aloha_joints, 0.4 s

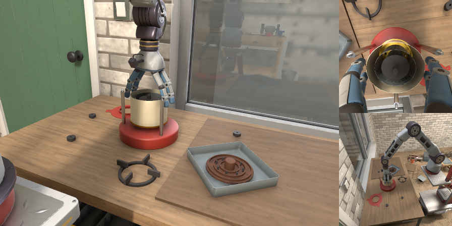R joints 0 40 102 0 39 -83, 785 2 145, 0 0 -100, 13 99 0, 126, tips 19 -74 147, 18 74 147, -18 74 147, -18 -74 147. Torso joints 522. Camera 119 -330 402, 86 33 -39, 38 -93 4
[-0.001, 0.690, 1.776, 0.005, 0.672, -1.444, 1.00, 0.019, -0.074, 0.147, 0.018, 0.074, 0.147, -0.018, 0.074, 0.147, -0.018, -0.074, 0.147, 0.522]

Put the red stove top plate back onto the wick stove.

[-0.003, 0.611, 1.752, 0.005, 0.775, -1.441, 1.00, 0.019, -0.073, 0.147, 0.018, 0.073, 0.147, -0.018, 0.073, 0.147, -0.018, -0.073, 0.147, 0.522]
